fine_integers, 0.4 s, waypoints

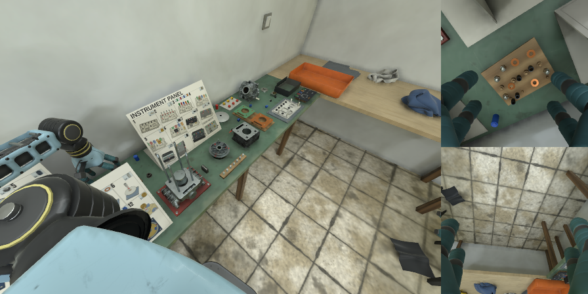R 418 -340 1138, 34 0 -94, 0 100 0, 112, tips 19 -66 131, 19 66 131, -19 66 131, -19 -66 131. L 170 581 938, 0 0 -100, -74 67 0, 75, tips 19 45 131, 19 -46 131, -19 -46 131, -19 46 131. Base. Head 31 49. Camera 118 41 1465, 56 34 -75, 52 -85 0
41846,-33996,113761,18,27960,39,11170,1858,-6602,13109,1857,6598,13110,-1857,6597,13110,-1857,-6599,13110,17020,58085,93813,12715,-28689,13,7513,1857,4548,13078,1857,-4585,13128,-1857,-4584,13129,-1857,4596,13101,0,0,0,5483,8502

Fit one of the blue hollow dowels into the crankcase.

41851,-33993,113760,22,27964,57,11170,1858,-6583,13116,1857,6567,13123,-1857,6567,13123,-1857,-6567,13123,17202,58941,92373,9109,-29803,-630,3811,1857,2449,13081,1857,-2662,13134,-1857,-2660,13134,-1857,2615,13108,-3,14,-3,5479,8502
